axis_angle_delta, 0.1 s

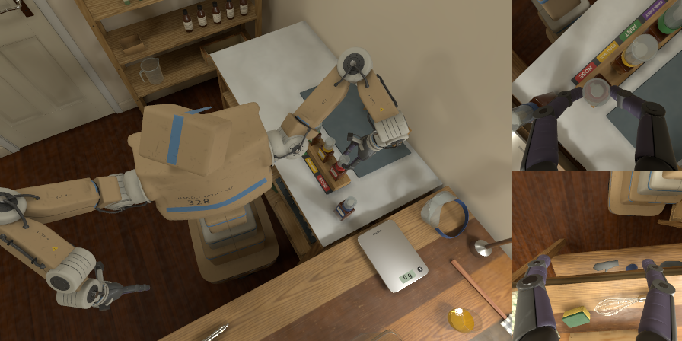R 301 -363 185, 0 0 -100, 0 100 0, 126, tips 0 -74 146, 0 74 147. L 85 494 182, -20 -31 -93, -85 53 1, 33, tips 0 25 146, 0 -24 146. Base. Camera 466 26 1145, -41 12 -90, 31 95 -1

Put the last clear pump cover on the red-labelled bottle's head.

left position: -0.1 0.0 -1.1; rotation: 0.95 -0.19 0.26 0.1; gripper: 1.8; thumb: 0.0 -1.4 -0.4; index: 0.0 1.9 -0.7
base: 0.0 0.0 0.0
